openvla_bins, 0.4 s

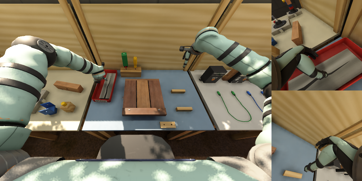R 307 -182 571, -1 59 81, 32 -77 56, 71, tips 12 -3 105, 18 81 106, 3 81 106. L -271 -82 747, 30 17 94, 95 -16 -28, 55, tips 13 -6 105, 18 -73 105, 4 -73 105. Base. Head 0 52. Camera 1457, 0 -58 -82

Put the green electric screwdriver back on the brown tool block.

128 128 128 128 128 128 227 128 128 128 128 128 128 128 128 128 120 97 85 128 128 128 175 128 128 128 128 128 128 128 128 128 128 128 128 128 128
